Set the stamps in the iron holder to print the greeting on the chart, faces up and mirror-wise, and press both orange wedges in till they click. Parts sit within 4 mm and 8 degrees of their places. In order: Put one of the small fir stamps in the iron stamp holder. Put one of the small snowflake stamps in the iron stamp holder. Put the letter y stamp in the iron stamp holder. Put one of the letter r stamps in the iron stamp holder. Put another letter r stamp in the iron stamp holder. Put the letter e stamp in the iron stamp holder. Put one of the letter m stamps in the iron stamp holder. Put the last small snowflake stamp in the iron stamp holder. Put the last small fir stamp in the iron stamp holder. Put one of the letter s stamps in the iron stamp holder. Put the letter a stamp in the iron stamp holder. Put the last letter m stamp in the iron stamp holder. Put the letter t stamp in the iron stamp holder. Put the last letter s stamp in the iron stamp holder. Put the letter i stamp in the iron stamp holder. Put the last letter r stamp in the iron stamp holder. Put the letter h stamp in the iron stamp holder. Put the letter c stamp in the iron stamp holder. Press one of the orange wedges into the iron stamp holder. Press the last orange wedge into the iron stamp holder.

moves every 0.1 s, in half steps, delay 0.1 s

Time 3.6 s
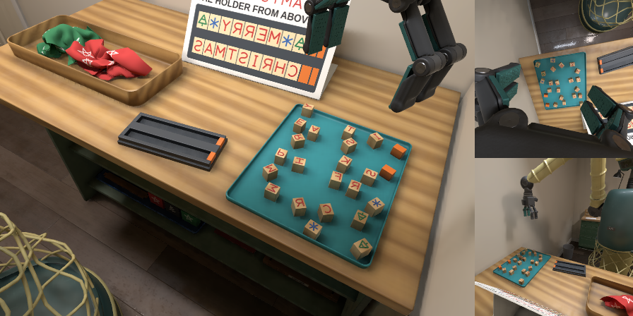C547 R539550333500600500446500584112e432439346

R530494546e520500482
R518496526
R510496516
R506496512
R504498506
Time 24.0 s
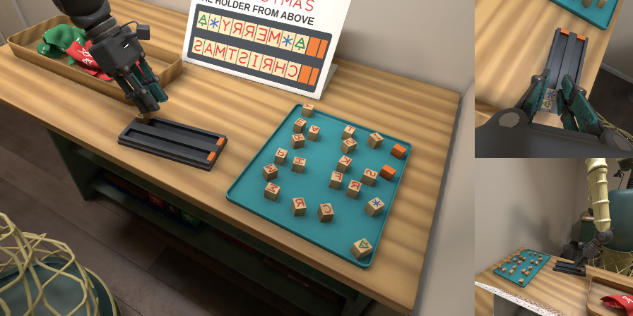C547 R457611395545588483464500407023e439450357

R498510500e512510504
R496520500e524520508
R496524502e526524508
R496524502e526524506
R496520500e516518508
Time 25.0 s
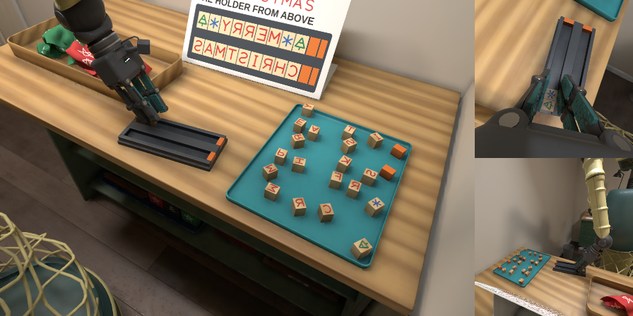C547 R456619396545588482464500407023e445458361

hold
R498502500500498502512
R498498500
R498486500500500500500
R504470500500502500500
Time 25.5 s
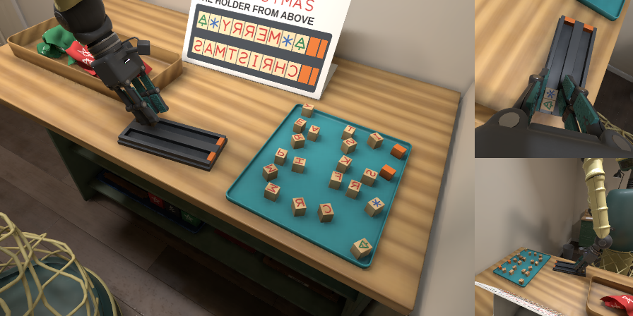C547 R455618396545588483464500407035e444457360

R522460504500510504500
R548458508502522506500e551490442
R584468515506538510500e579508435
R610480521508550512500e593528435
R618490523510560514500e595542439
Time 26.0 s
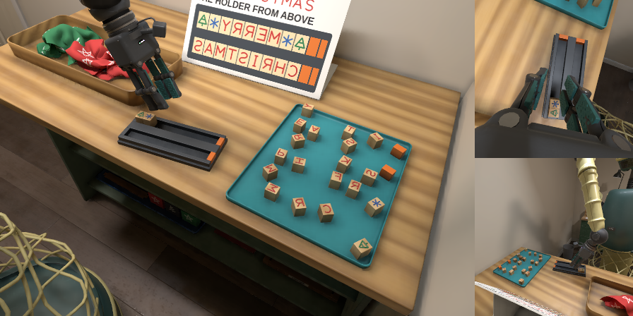C547 R469608398535591477445500417035e460457345

R618496523514566514500e589550443
R616498523516568510500e578550449
R612500523518568508500
R610502523520568506500
R610500523522568504500
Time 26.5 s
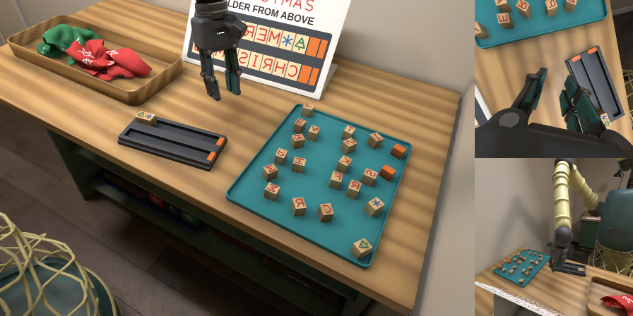C547 R501608405508597477406500466035e481470331

R614500525522568500500e544544470
R620500525520568498500
R622502525520562496500
R616502527518554494500
R598506523512540494500
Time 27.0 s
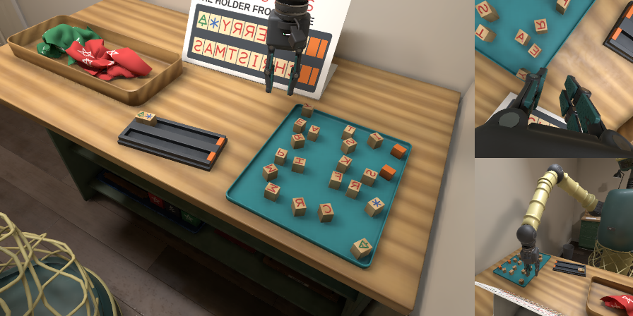C547 R534608411498600494404499528035e491483327

R574510517508526494500
R544518510504514496500e512530508
R518518506502506496500e508520502
R502516502e504508502
R498508502e500502502
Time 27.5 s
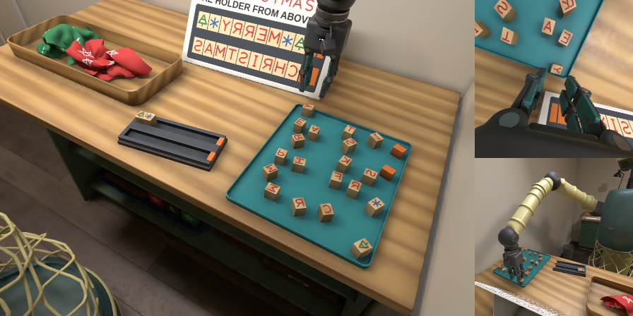C547 R549612414499600500411500546035e494490329

Re500500502
hold
hold
hold
R496510498
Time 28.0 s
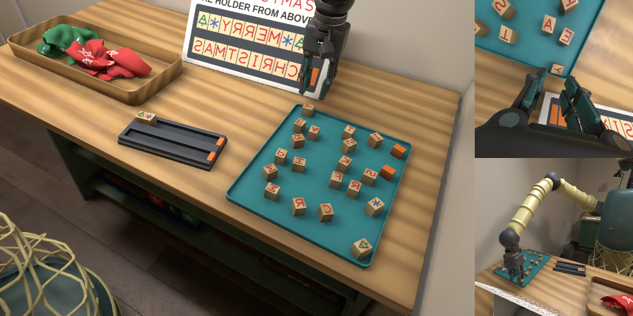C547 R549613414500600500411500546035e494490329

R496522498
R496532498
R498534500
R500528500
R500520500
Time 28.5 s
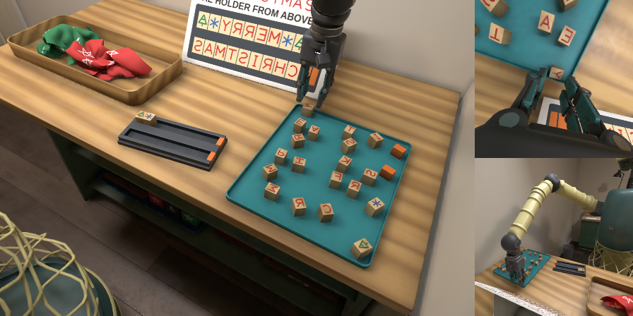C547 R548620414500600500411500546035e495494331

R498514500
R498508500500500500483
R500504500
R500502500
hold
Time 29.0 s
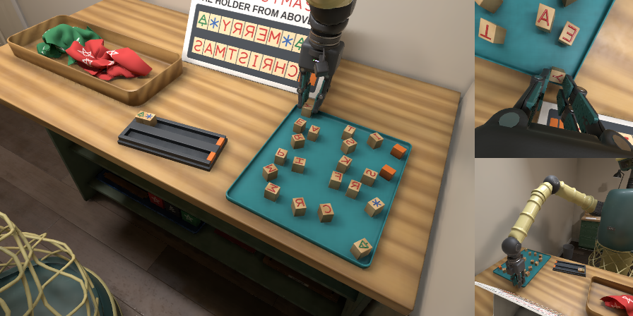C547 R548623414500600500411500546023e495496331

hold
R500486500500500500494
R498470500
R492452498500504500500
R480446496500510500500
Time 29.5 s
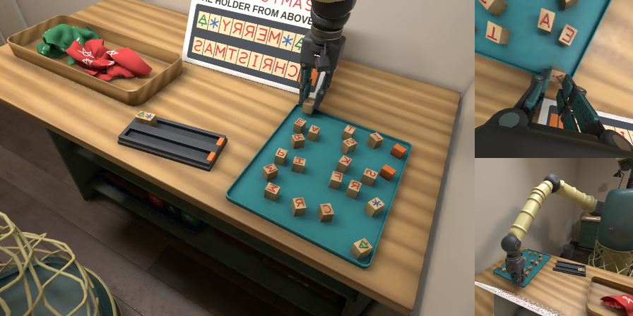C547 R547617414500600500412500547023e494491330

R452452490500520500500
R418466481500532500500e464428490
R394478475500546500500
R382486471498556502500
R380492469498564502500
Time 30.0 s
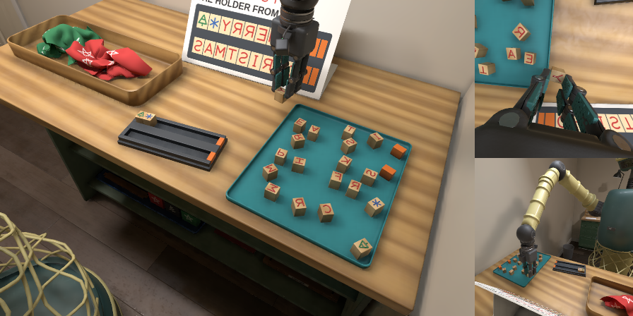C547 R525609408501600500433500575023e481470330

R380496471498568502500
R380498471500570502500
R380498471500570502500e414440539
R380498471498568502500e412446541
R380500471498566502500e408452543
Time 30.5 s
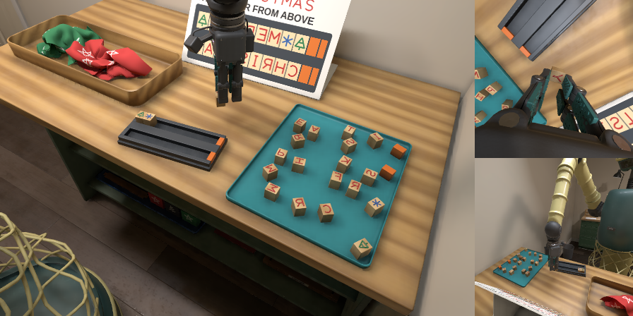C547 R492608400500600500493500600023e457451341

R382502471500558500500e408458539
R390502473500550500500
R410506477500536502500
R432512483500522502500
R460518492500512502500
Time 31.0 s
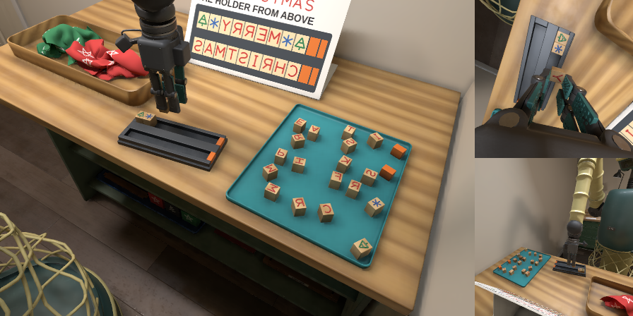C547 R465610393501600500534499594023e436443350

R484520498
R496516500
R500510500
hold
hold
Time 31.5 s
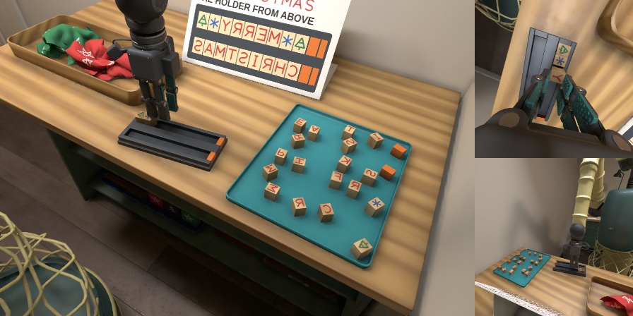C547 R463613393500600500536500593023e436445352

hold
R500510500
R500520502
R500524502
R500522502
R498520500
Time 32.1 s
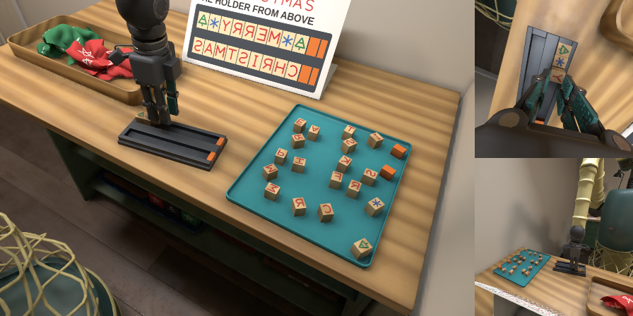C547 R463617393500600500536500593023e438449355

R496518500
R496514500
R498512502
R498504502
R498502502
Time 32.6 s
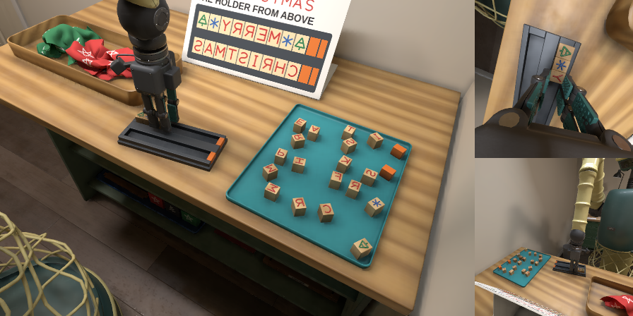C547 R462621393500600500536500593023e439451358

hold
hold
R500500500500500500512
R500496500
R500484500
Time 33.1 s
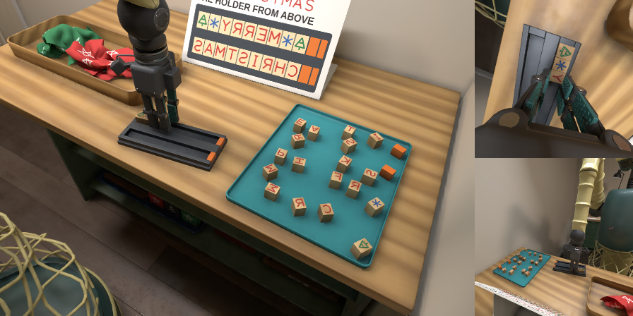C547 R462621393500600500536500593035e439451358

R502468498
R516448486502496504500
R538438470504490510500
R568448447504486514500e569474393
R593466429504482518500e577492397
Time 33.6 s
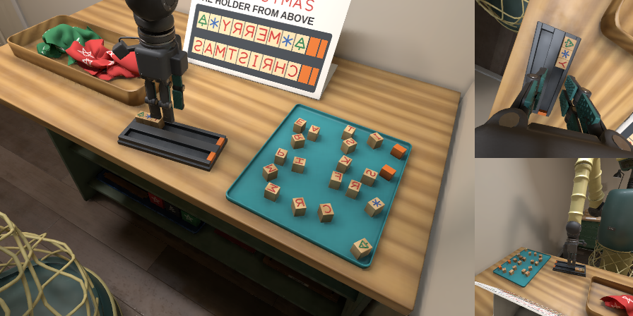C547 R471608387494600502529500596035e446443340

R601482423504480522500e587510399
R603492421504478524500e599528393
R603498419504476524500e603540387
R603500419504474524500
R603500419502476524500
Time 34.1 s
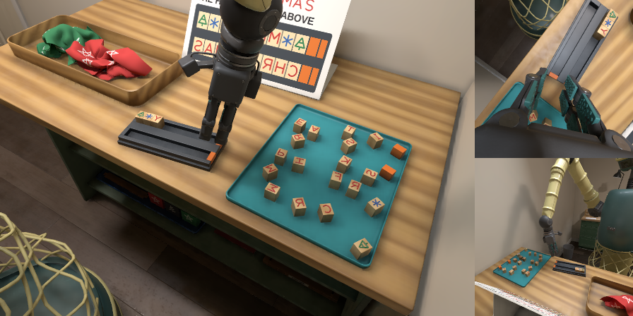C547 R499605365471596503508499600035e473451309

R603500421498476522500
R601502423498478520500
R599502425498482518500
R583506435498486514500e544552466
R562510453498490508500e534544478
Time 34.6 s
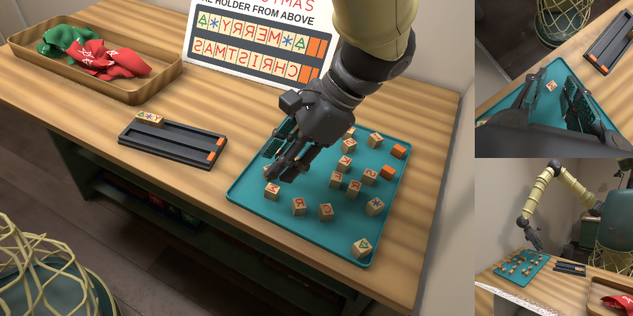C547 R526606343454589496489499599035e489467293

R536516474498494504500
R516518490
R504516498
R500510502498500498500
hold
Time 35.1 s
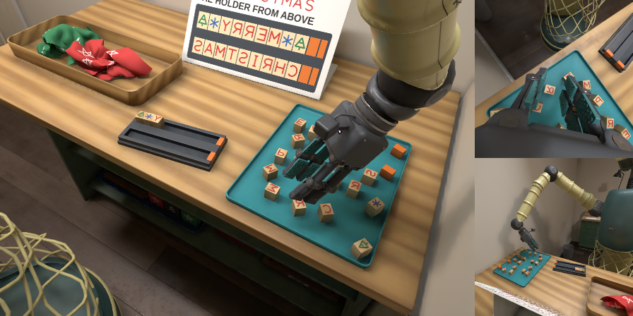C547 R531610339452588494487500599035e493473292

hold
hold
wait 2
R500498502
hold
hold
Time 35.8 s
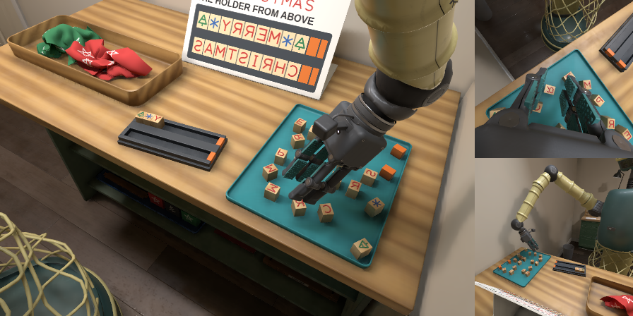C547 R531610339452588494487500599035e493473292

hold
R500510500
R500522500500502500500
R500532500
R500534500
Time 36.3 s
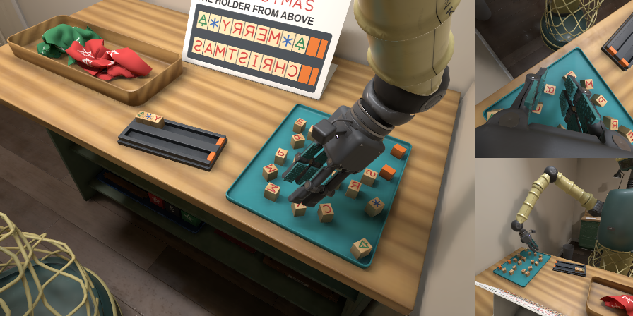C547 R532615339452588494487500599035e494475293

R498528500
R498520500
R498512500
R500506500500500500483
R500504500
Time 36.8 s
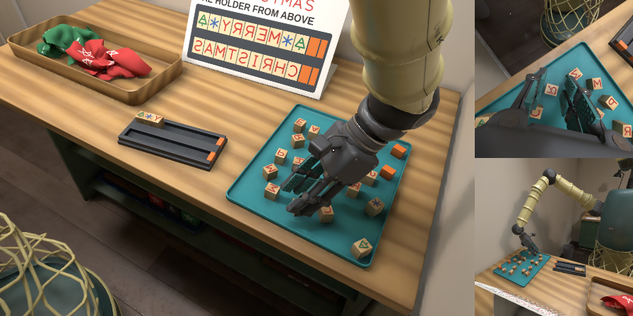C547 R532620339452588494487500599033e496479295

hold
hold
hold
R498502502500500500494
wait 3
R500486500
R498470500
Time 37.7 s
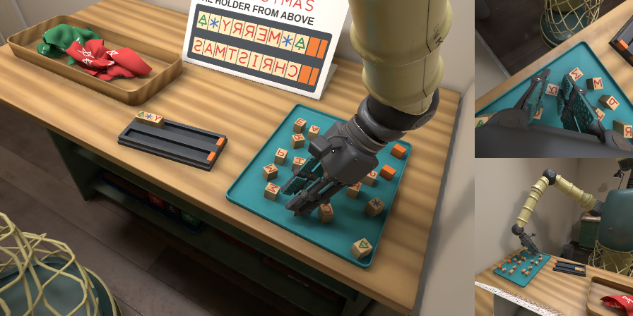C547 R532620339452588494487500599023e496478294

R494454504
R484446514500504500500
R460452532500508500500e474460498
R436466551500510500500e472460508
R415478565500514500500e472462522
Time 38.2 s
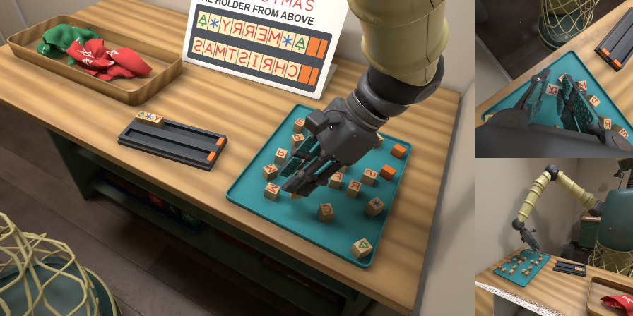C547 R525608344452588496492500600023e489468294

R405486573500520500500e470464528
R401492577500522500500e472468532
R401496577500524502500
R403498577502524502500
R403500577502524500500
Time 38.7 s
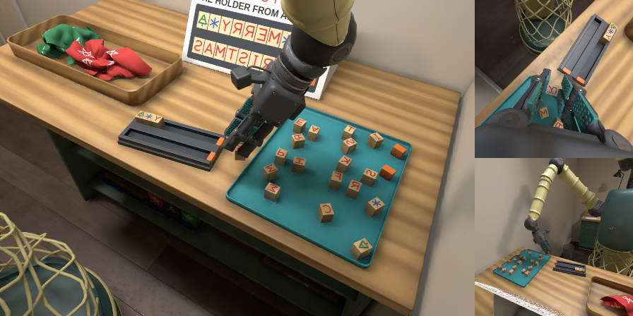C547 R499606365452588505511501599023e481459304

R403498577502524500500
R401498577500524500500
R405500575500520500500
R413504569502516502500
R429508555502512502500
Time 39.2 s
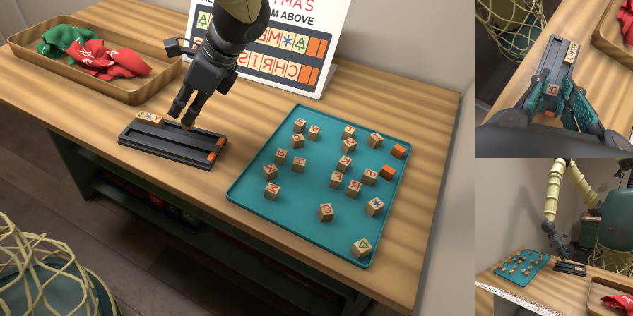C547 R473606385455588514531501595023e473454318

R448512542502510500500
R470516526
R486518510
R496514502
R500510500
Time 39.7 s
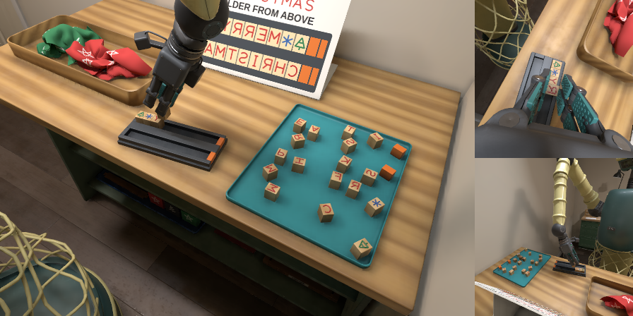C547 R463610393455588517536500593023e472456323

hold
hold
hold
hold
hold
R502510500
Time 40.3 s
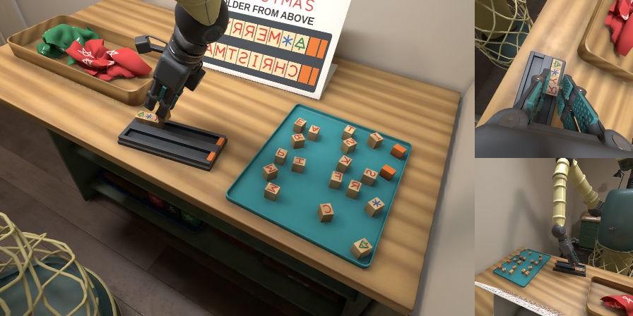C547 R463610393455588517536500593023e473457323

R502520500
R500524500e518520502
R500522502
R498518502
R496516502
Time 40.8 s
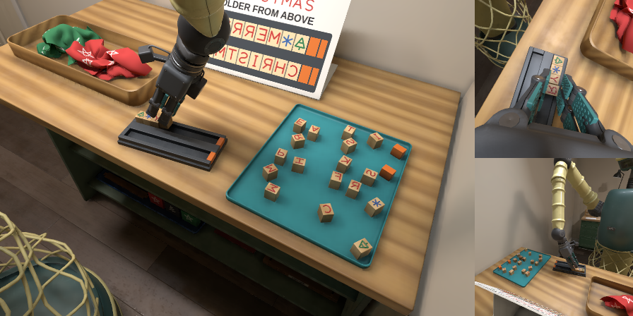C547 R463616393455588517536500593023e477461325

R496512502
R496514502
R498510502
hold
hold
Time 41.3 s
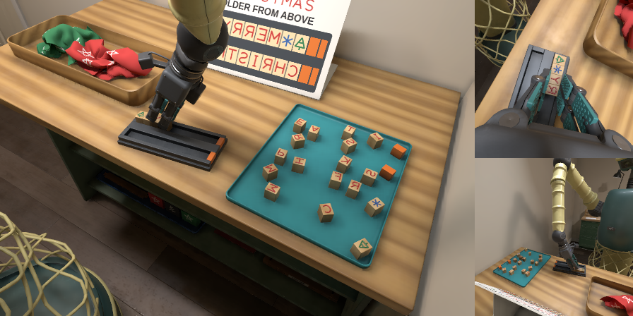C547 R462619393455588517536500593023e477463326

R500500502500500500512
hold
R498496502
R498482500
R504468498502498500500
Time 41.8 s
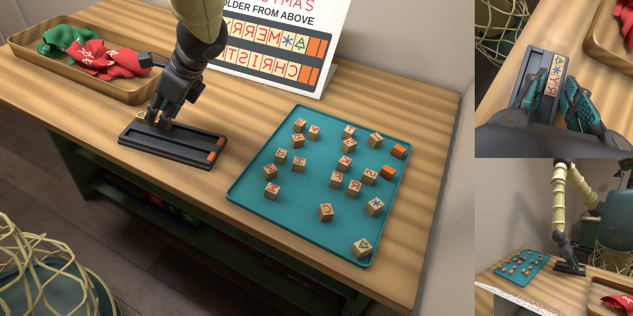C547 R462617394455588517536500593035e476462326

R520456490500484500500
R540452478500466500500
R566460469500448500500
R584472461500436500500
R588486459498430502500
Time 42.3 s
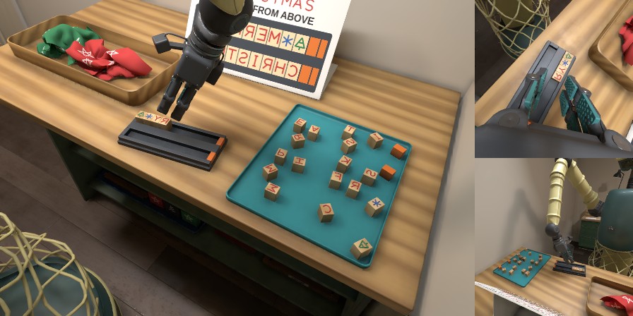C547 R476606387452588501500499600035e475458321

R584494461498428500500
R580498465498428500500
R576498465498426500500e516526512
R574500467498426498500
R572502467500428498500
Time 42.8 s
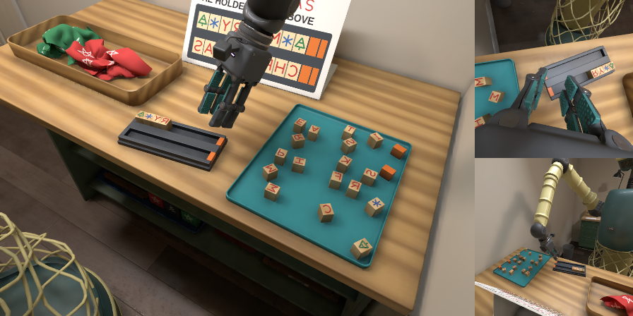C547 R498605377462588470437499578035e480465323

R570500469500428500500
R568500467498426500500
R570500469498426498500e502504502
R570500469498428498500e502500494
R570500469500428498500e502496488
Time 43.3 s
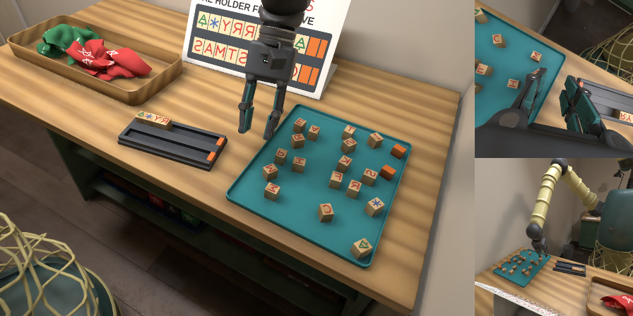C547 R517605368489588453402499521035e482467323

R570500469500426498500e502492482
R574500469500426498500e502492474
R576500469500428498500e504492466
R578500467500428498500e508492458
R582500465500426498500e510492448
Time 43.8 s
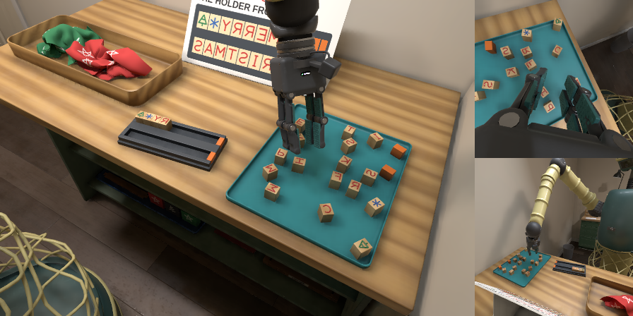C547 R538605359522588457411500454035e484465314

R588500463500428500500
R590502461500434500500
R582506467500446498500
R566512473500460498500e518516450
R540516484502478498500
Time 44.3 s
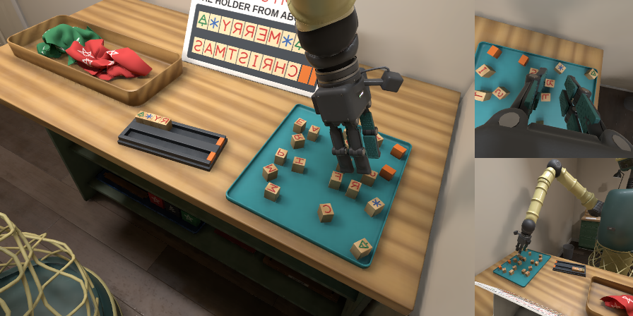C547 R560607350540588474448499415035e489468299

R518520492502490498500
R504514498
R500508500
R500504500
hold
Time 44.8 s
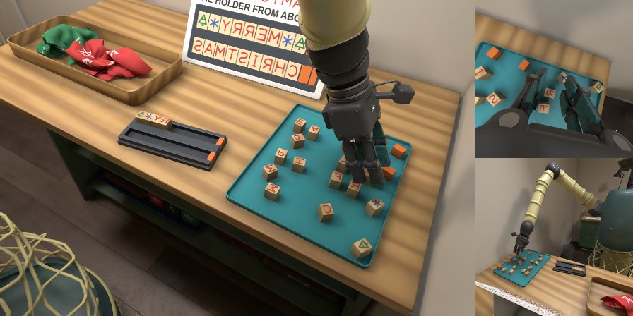C547 R562610348542588477452500413035e490470298

hold
R498498502
hold
hold
R498510500500502500500
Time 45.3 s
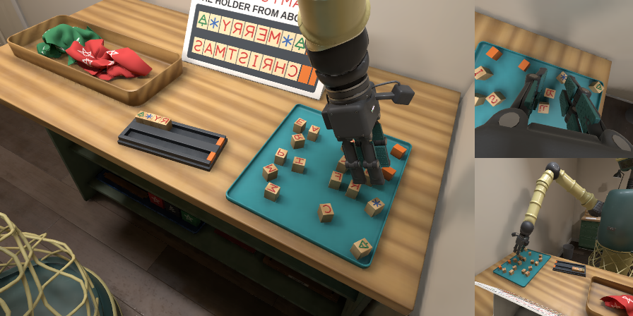C547 R562610349542588477452500412035e490470298

R498522498500504500500
R498530500
R498532500
R498528500
R500522500e510516504
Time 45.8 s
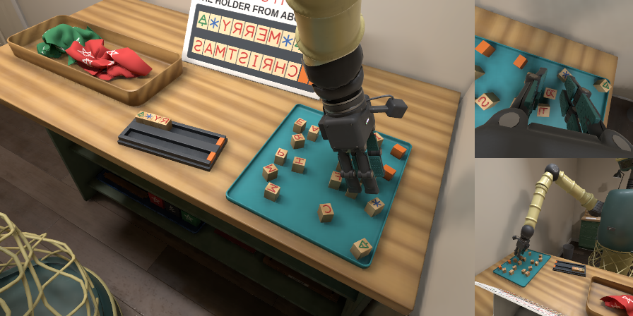C547 R562618348542588476450500413035e492474302

R500512500
R500506500500500500483
R498504502
hold
hold
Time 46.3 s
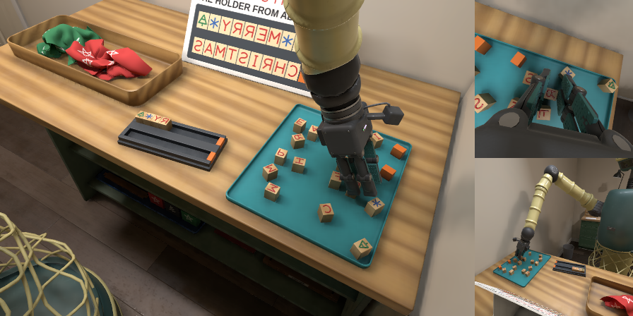C547 R562620349542588476450500413023e493475302

hold
R500500498500500500494
hold
R500500500
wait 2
R500486500
R498470502
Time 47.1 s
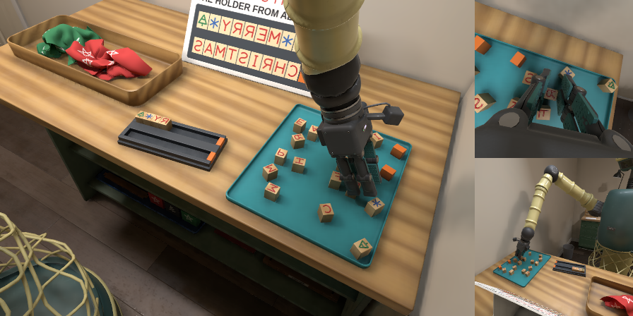C547 R562620348542588476450500413023e493474302

R492454504
R484448508e482468484
R456454522e476464494
R428466533498498500500e470460516
R406478543498496500500e464460534
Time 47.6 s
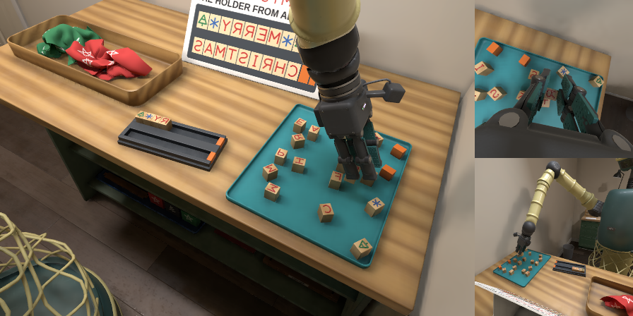C547 R555608352542588477450501413023e486465301

R392486551500494502500e462462542
R386494551500494502500e464468546
R388498551500494502500e464472550
R388500551500494502500e464478552
R388500553500494500500e462480554
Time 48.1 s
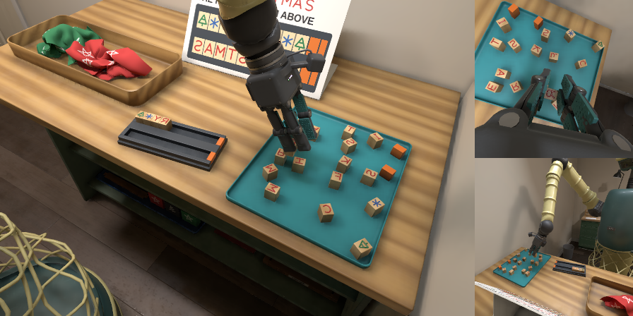C547 R525606365543588479456500410023e475456314

R386500553500494500500e461482556
R386500551500494502500e459484558
R388500551500494502500e457486558
R388500551500494502500e457490558
R392502551500494502500e457494558
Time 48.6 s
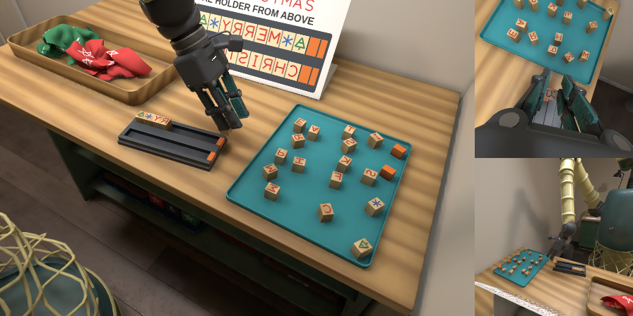C547 R494606379545587481461500408023e463451331

R400504547500496502500e459498556
R418508537e470502548
R440512527500498500500e480508540
R466518516e492512530
R486520508e498512520
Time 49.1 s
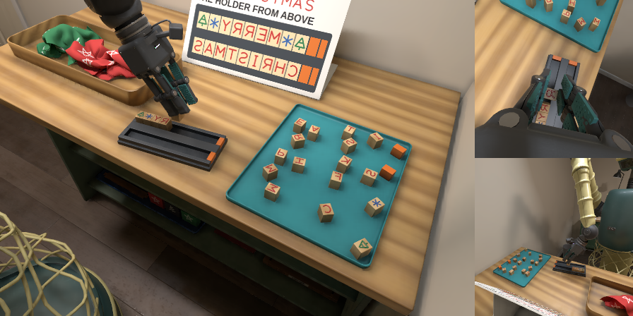C547 R471608390545587483464500407023e455452344

R498514504500500502500e502510510
R500508500e504506506
R500504500
hold
hold
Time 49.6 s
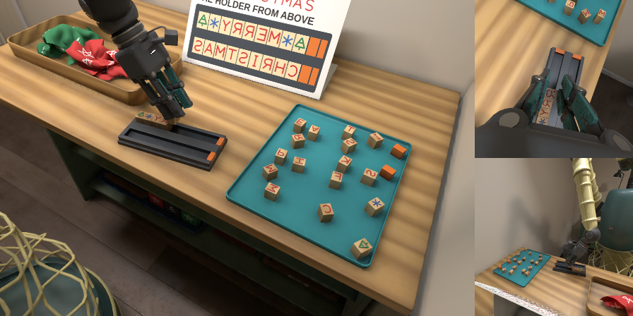C547 R471611390545588482464500407023e456454346

hold
R498510498
R498520500
R498524502
R498522502
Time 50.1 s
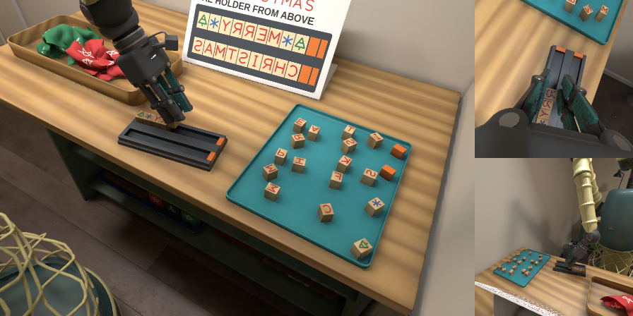C547 R470614390545588482464500407023e456456349

R496520500
R496516500
R498512502
R498508502
R498506500
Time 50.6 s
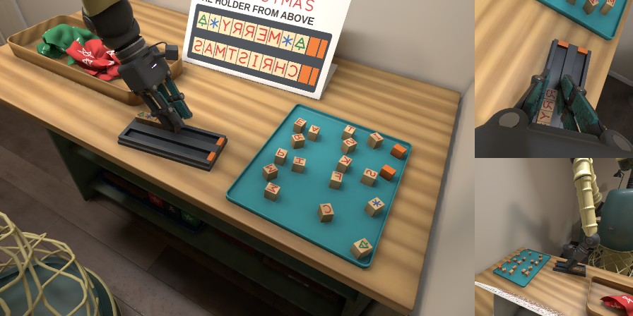C547 R470619390545588482464500407023e456459352

hold
R500502500
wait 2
R500500500500500500512
R500498500
R500486500e502492486
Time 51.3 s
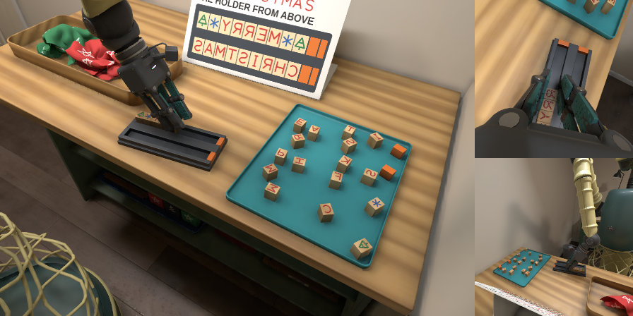C547 R470619390545588483464500407031e456459352

R502470500e504482472
R520456502502502504500
R546450506504504510500
R580460509506508516500e565498407
R606472513510512520500e589524395
